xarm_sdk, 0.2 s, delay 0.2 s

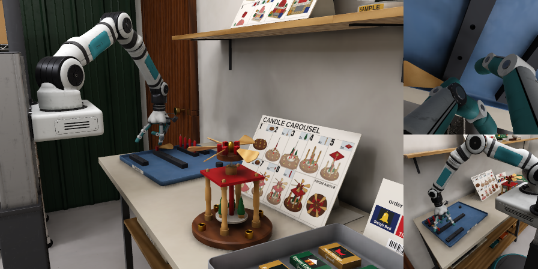R 500 417 87, -6 -2 -100, -92 39 5, 158, tips 0 28 99, 20 -6 147, 69 94 130, -69 95 129, -21 -7 146. Base. Camera -14 -1262 506, 39 89 -22, 91 -41 -2
arm.set_servo_cartesian([500.2, 416.9, 86.9, 177.3, -2.5, -112.7])
arm.set_gripper_position(850)
arm.move_thumb(0.0, 28.2, 99.1)
arm.move_index(20.4, -6.4, 147.0)
arm.move_middle(68.7, 94.5, 129.6)
arm.move_ring(-69.1, 95.0, 129.3)
arm.move_little(-20.9, -6.8, 146.5)
base.move(0.0, 0.0, 0.0)

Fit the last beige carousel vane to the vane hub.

arm.set_servo_cartesian([502.0, 470.3, 85.1, 174.1, -0.2, -84.4])
arm.move_thumb(0.0, 28.2, 100.1)
arm.move_index(19.9, -6.4, 146.6)
arm.move_middle(68.4, 94.7, 129.2)
arm.move_ring(-68.5, 94.6, 130.0)
arm.move_little(-21.4, -6.7, 147.3)
base.move(0.0, 0.1, 0.0)
